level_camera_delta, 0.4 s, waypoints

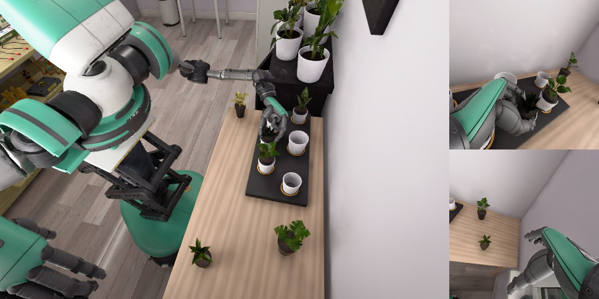R -260 360 88, 8 99 12, 85 0 -53, 96, tips 15 -12 123, 21 106 124, 4 106 125, -13 107 122, -28 104 102. L 119 633 550, -37 62 -69, -88 1 47, 30, tips 15 -15 124, 15 -76 126, 6 -45 64, -10 -42 57, -22 -41 52. Camera 723, -5 79 61, 100 7 0

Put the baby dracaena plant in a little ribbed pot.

R500501500500499500500 L501499503499500500511t500507500i500492500m500501506r500501504l501502503
